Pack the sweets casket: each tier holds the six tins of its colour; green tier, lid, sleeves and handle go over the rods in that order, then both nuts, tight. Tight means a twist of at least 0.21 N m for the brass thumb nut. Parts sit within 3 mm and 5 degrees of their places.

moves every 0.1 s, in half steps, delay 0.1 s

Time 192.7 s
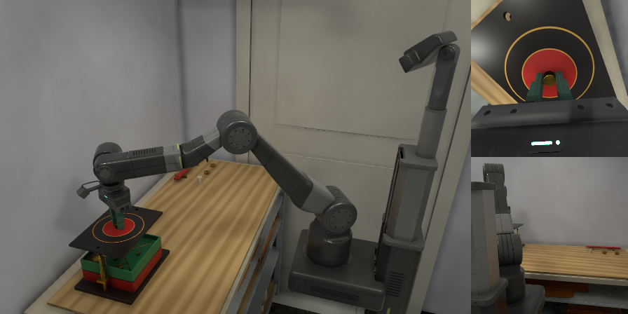C525 R412672494500600500430500571021e502593495

R502508502
R504506501
R504506501
R502506502
R502508502
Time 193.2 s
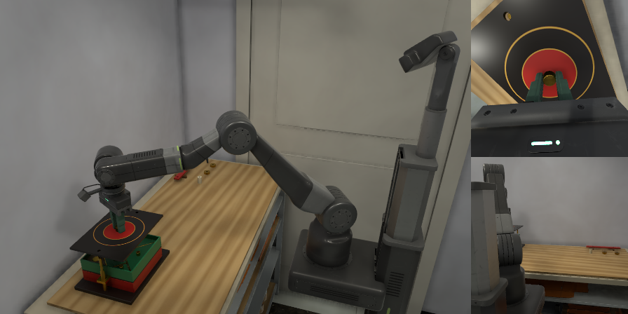C525 R412675494500600499429500571021e502594496

R502508502
R502504502
hold
hold
R504516501
R504534499
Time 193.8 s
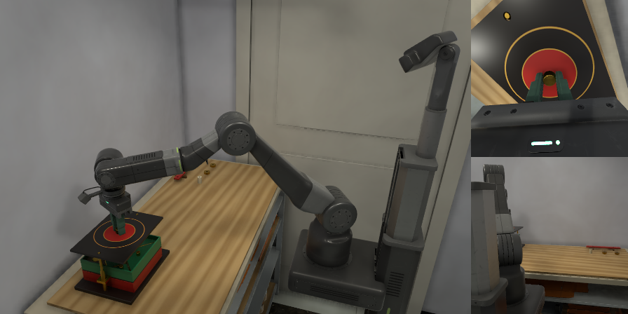C525 R412677494500600499429500571021e501594495

R502544500
R502544502500500502500
R502536502
R504524501
R504512501
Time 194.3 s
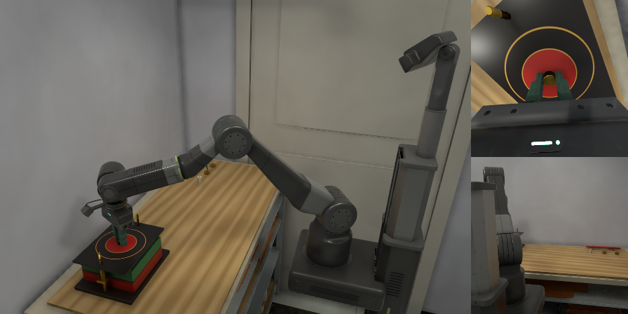C525 R412689494499600500429500571021e499597495

hold
hold
R502496502
hold
hold
hold
R502498502500500500519
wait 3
